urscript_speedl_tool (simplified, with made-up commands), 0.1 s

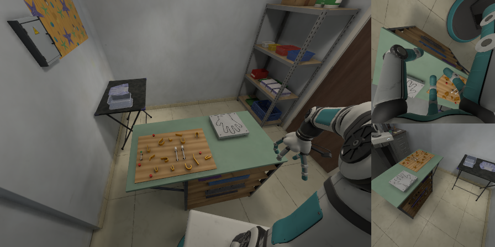R 488 578 365, 0 100 0, -98 0 20, 58, tips 0 -45 147, 112 -36 129, 19 27 147, -19 27 147, -112 -36 129. Base. Head 11 44. Camera 1714, 0 70 72, 100 0 0

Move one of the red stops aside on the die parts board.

speedl(in_tool([0.006, 0.003, -0.003, 0.00, 0.00, 0.00]), a=5)
rq_move(187)
set_thumb([0.000, 0.035, 0.000])
set_index([0.000, 0.000, 0.000])
set_middle([0.010, 0.021, 0.001])
set_ring([-0.010, 0.022, 0.001])
set_little([0.000, 0.000, 0.000])
set_base([0.012, -0.006, 0.02])
set_head([0.00, 0.00])
